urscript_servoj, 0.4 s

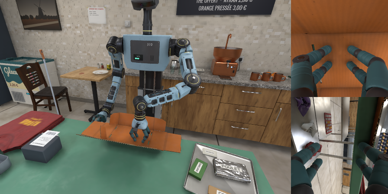R joints -36 9 1 79 2 31 6, 333 -292 726, 96 2 -27, 27 0 96, 73, tips 18 -45 131, 19 44 131, -19 43 131, -19 -45 131. L joints 51 22 -82 81 55 -78 150, 442 67 798, 0 0 -100, -1 -100 0, 29, tips 19 23 131, 19 -23 131, -19 -23 131, -19 23 131. Torso joints 773. Base. Camera 1094 264 1364, -88 -23 -41, -26 97 2
servoj([-0.6313, 0.1539, 0.0158, 1.3815, 0.0373, 0.5437, 0.1126]) # right
rq_move(88) # right
set_thumb([0.018, -0.045, 0.131]) # right
set_index([0.019, 0.044, 0.131]) # right
set_middle([-0.019, 0.043, 0.131]) # right
set_ring([-0.019, -0.045, 0.131]) # right
servoj([0.8844, 0.3816, -1.4229, 1.4217, 0.9572, -1.3635, 2.6181]) # left
rq_move(188) # left
set_thumb([0.019, 0.023, 0.131]) # left
set_index([0.019, -0.023, 0.131]) # left
set_middle([-0.019, -0.023, 0.131]) # left
set_ring([-0.019, 0.023, 0.131]) # left
set_torso([0.773])
set_base([0.000, 0.000, 0.0000])

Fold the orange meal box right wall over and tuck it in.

servoj([-0.8692, 0.2224, 0.0223, 1.9003, 0.1092, 0.1605, 0.2140]) # right
rq_move(86) # right
set_index([0.019, 0.045, 0.131]) # right
set_middle([-0.019, 0.045, 0.131]) # right
servoj([0.8772, 0.3813, -1.4270, 1.4138, 0.9533, -1.3519, 2.6147]) # left
rq_move(184) # left
set_thumb([0.019, 0.024, 0.131]) # left
set_index([0.019, -0.024, 0.131]) # left
set_middle([-0.019, -0.023, 0.130]) # left
set_ring([-0.019, 0.023, 0.132]) # left
set_base([0.000, 0.000, 0.0002])
